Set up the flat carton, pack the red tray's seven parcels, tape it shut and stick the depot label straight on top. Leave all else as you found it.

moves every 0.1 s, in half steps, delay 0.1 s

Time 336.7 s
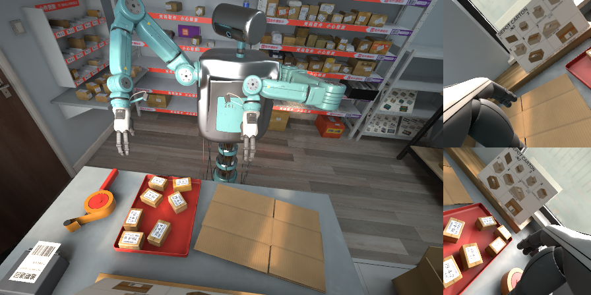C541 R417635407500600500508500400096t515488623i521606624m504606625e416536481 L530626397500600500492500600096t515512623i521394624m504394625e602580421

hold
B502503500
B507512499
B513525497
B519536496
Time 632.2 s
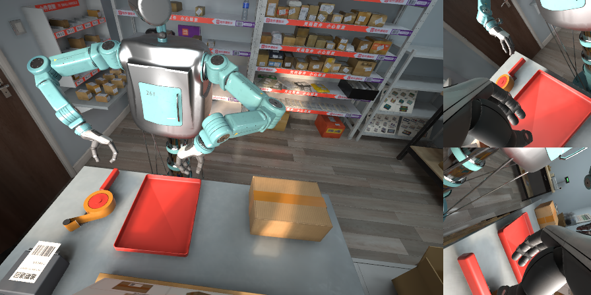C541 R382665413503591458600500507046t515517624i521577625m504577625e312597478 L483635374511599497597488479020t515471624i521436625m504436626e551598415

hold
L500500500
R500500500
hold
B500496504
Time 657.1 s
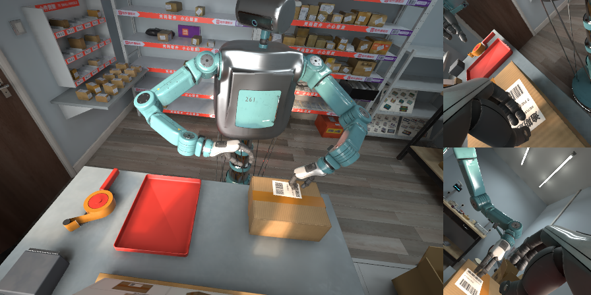C541 R530634387570571492571430492030t515524625i521569625m504569625e431612441 L591664383512599499599488492014t516467623i521438624m504436625e650612435

L505516503
L511510509
R501502498 L514510514i501497501
L517510518m501499500
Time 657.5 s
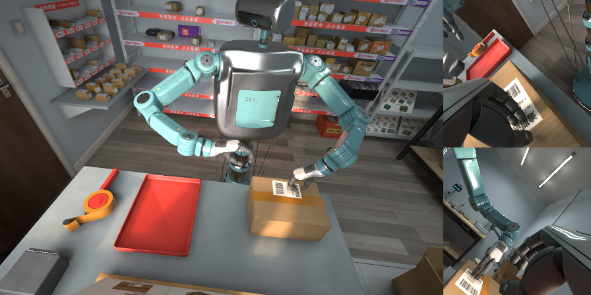C541 R530634387570571492570430492030t515524625i521569625m504569625e431612441 L591665384511599498599489492019t515471625i521437625m504436625e651613437

L517510518
L515510517i501497501
Li501497501
Li501496501
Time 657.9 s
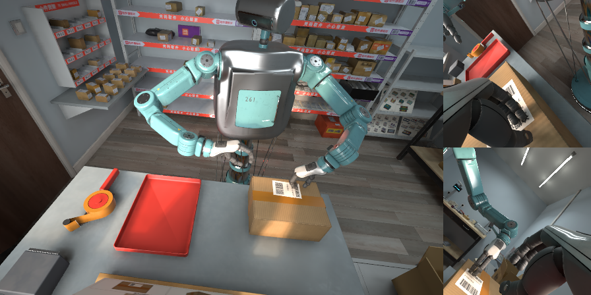C541 R530634387570571492571430492030t515524625i521569625m504569625e431612441 L593665386511599498599489492020t515471625i521437625m505435625e654614439

hold
hold
L518468505t500505500i500490501m499495500
L534428506t500511500i500482501m499487500
L552406501t500514500i500484500m500486500
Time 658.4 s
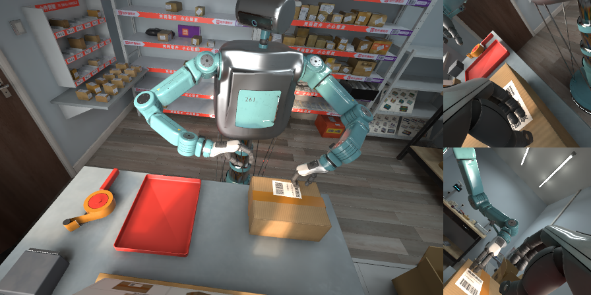C541 R530634387570571492571430492030t515524625i521569625m504569625e431612441 L597658387512599498599488492032t515475625i521427626m504430625e656610439

L563410503i500492500m500490500
L568412502i500499500m500496500
L571414501
L571414501e528452512
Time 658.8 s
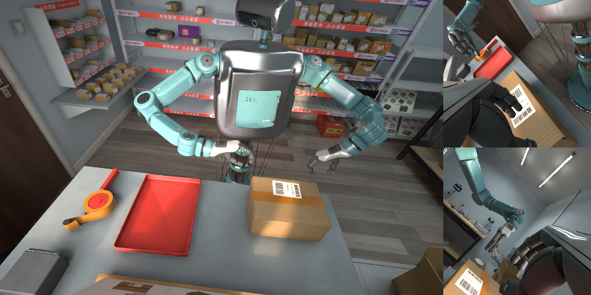C541 R530634387570571492571430492030t515524625i521569625m504569625e431612441 L611639387512599498599488492050t515485625i521420626m504421625e664602442

L567420501
L542450502
hold
hold
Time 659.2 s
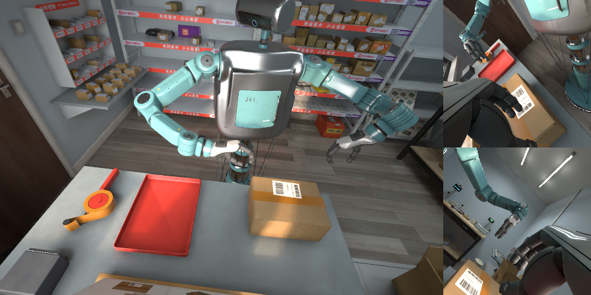C541 R530634387570571492571430492030t515524625i521569625m504569625e431612441 L620628388512599498599488492050t515485625i521420626m504421625e667596444

L498500499
hold
hold
hold
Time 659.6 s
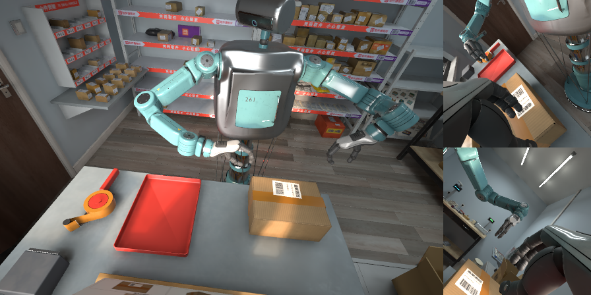C541 R530634387570571492571430492030t515524625i521569625m504569625e431612441 L620628388512599499599488492050t515485625i521420626m504421625e667596444

hold
hold
hold
hold
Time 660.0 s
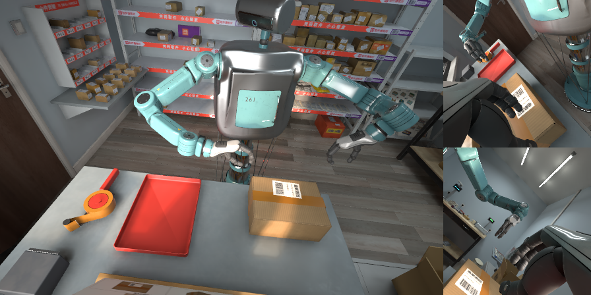C541 R530634387570571492571430492030t515524625i521569625m504569625e431612441 L620628388512599499599488492050t515485625i521420626m504421625e667596444

hold
hold
hold
hold
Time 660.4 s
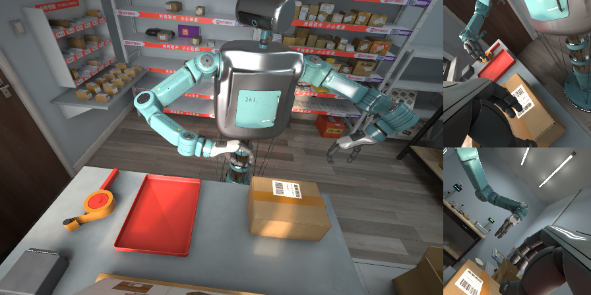C541 R530634387570571492571430492030t515524625i521569625m504569625e431612441 L620628388512599499599488492050t515485625i521420626m504421625e667596444

done
